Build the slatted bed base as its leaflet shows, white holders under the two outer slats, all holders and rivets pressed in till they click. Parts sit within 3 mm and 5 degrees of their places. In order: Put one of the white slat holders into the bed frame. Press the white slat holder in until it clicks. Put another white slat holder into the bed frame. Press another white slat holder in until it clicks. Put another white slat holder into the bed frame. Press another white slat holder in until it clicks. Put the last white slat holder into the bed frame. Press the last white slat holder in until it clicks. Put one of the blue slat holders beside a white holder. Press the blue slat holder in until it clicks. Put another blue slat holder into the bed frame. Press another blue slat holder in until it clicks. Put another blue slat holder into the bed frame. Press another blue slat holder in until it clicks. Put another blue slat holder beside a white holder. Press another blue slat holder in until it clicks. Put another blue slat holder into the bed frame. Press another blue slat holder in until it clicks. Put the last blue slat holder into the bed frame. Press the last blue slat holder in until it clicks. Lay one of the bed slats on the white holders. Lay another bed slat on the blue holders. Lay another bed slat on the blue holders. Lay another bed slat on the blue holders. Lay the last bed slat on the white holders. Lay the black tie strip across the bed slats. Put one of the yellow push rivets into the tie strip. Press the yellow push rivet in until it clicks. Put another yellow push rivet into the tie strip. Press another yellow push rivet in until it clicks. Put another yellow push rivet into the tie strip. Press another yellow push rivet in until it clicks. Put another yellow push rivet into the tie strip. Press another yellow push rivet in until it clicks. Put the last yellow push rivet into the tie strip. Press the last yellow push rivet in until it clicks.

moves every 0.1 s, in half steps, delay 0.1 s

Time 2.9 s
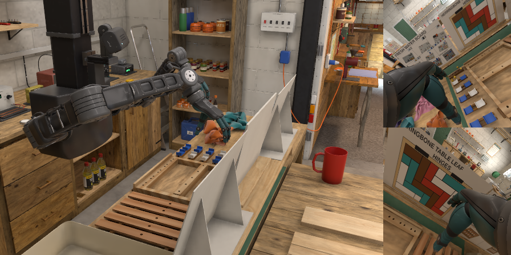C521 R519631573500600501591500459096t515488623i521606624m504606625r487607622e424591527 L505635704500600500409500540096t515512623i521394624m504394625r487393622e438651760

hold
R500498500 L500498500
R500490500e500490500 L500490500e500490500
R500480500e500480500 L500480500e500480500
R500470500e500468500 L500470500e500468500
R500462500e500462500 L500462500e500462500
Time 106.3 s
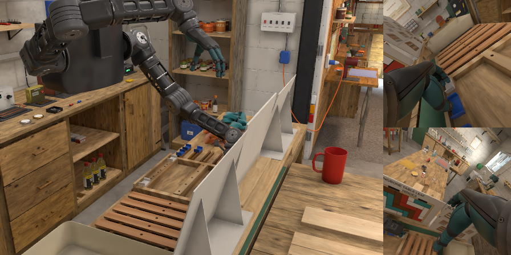C521 R512570565500600501581500441096t515488623i521606624m504606625r487607622e410530540 L532697591497600491542510590048t508484624i524421625m506421625r490460566e486632676

L492470523500500500500
L486480538t504504500
L476490560
L470498579t501501500
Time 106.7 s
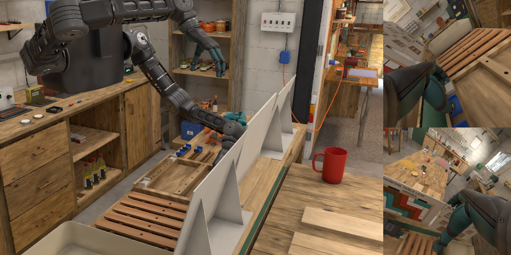C521 R512570565500600501581500441096t515488623i521606624m504606625r487607622e410529540 L530691597497600491542509590056t514488624i524418625m506418625r490460566e485634684

L464502594
L461502604
L460500606
L460500606
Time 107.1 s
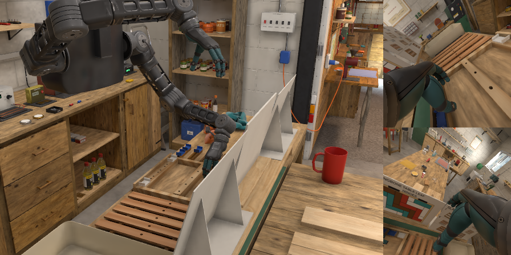C521 R512570565500600501581500441096t515488623i521606624m504606625r487607622e410529540 L522691617497600491542509590057t515489624i524417625m506417625r490460566e478638704

L460500606
L462502607501500503500
L462502607
L460500606
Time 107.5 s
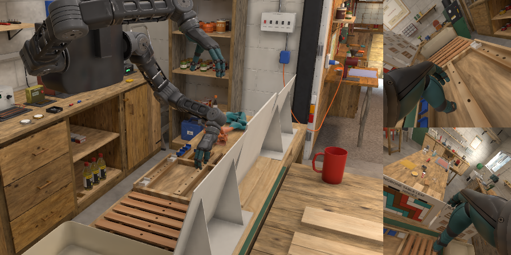C521 R512570565500600501581500441096t515488623i521606624m504606625r487607622e410529540 L514691639496600491542510590057t515489624i524417625m506417625r490460566e469637725

L459500608
L460502606
L460502606502500501500
L460502606
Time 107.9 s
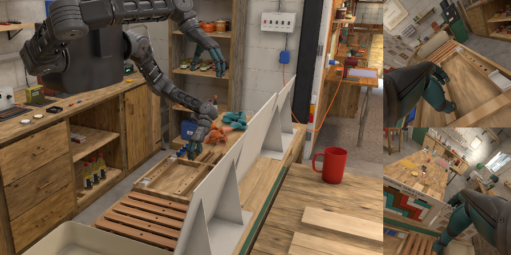C521 R512570565500600501581500441096t515488623i521606624m504606625r487607622e410529540 L505691661496600491542510590057t515489624i524417625m506417625r490460566e459630744

L460500606
L460500606
L462500602
L463502596
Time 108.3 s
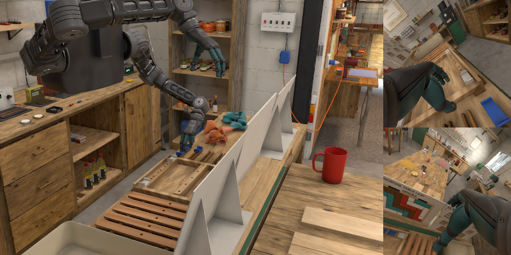C521 R512570565500600501581500441096t515488623i521606624m504606625r487607622e410529540 L497691683496600491542509590057t515489624i524417625m506417625r490460566e447620757

L469504581
L475508566
L484520546
L488530530
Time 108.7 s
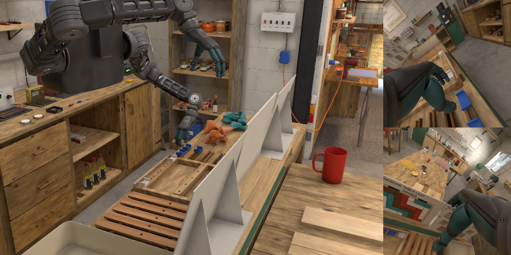C521 R512570565500600501581500441096t515488623i521606624m504606625r487607622e410529540 L491692699496600491542510590057t515489624i524417625m506417625r490460566e436613763

L494532515
L497526505
L499516502
hold
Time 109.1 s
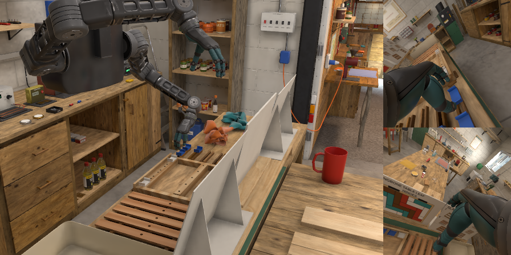C521 R512570565500600501581500441096t515488623i521606624m504606625r487607622e410529540 L490698702496600491543510590057t515489624i524417625m506417625r490460566e434614762

hold
hold
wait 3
L499514497500498500500
L497528496500496500500
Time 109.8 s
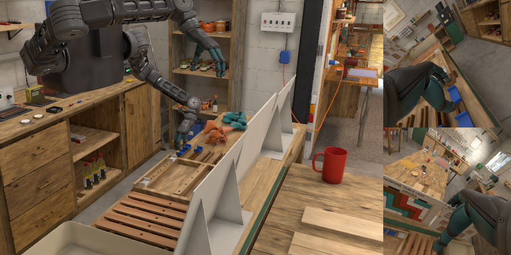C521 R512570565500600501581500441096t515488623i521606624m504606625r487607622e410529540 L490699702496600492542509590057t515489624i524417625m506417625r490460566e434614762

L497532496
L498524499
L500512500
hold
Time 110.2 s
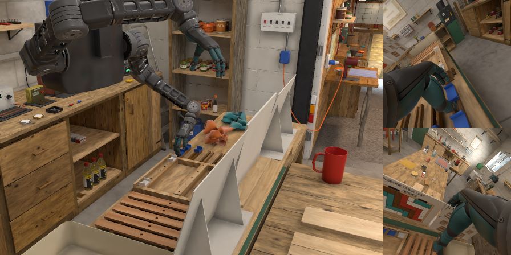C521 R512570565500600501581500441096t515488623i521606624m504606625r487607622e410529540 L490704701496600491541510591057t515489624i524417625m506417625r490460566e434617760

hold
Lt500495500i500505500m500505500
hold
Lt500495500i500505500m500505500
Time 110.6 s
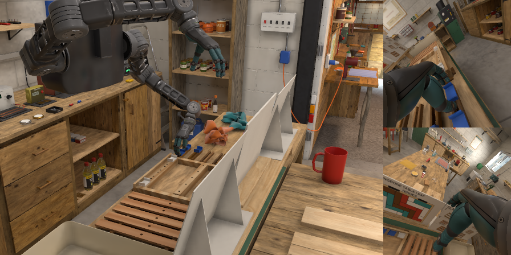C521 R512570565500600501581500441096t515488623i521606624m504606625r487607622e410529540 L490704701496600491541509591052t515487624i524420625m506420625r490460566e434617760

Lt500496500i500505500m500505500
Lt500496500i500505500m500505500
Lt500501500i500502500m501502500
Lt501493499i499502500m500502499
Lt501484498i499505499m500505498r500500497
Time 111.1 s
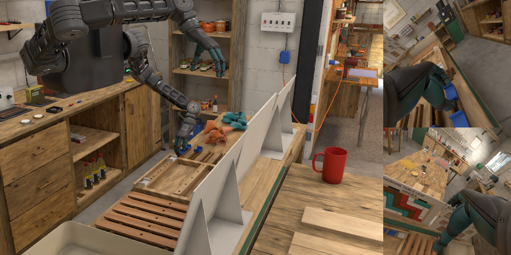C521 R512570565500600501581500441096t515488623i521606624m504606625r487607622e410529540 L490704701496600491541509591045t515484624i524425625m506425626r490460566e434617760

Lt502478496i499509498m500508497
Lt501480496m500509497r500500497
Lt501480496i499511498m500511497r500500497
hold
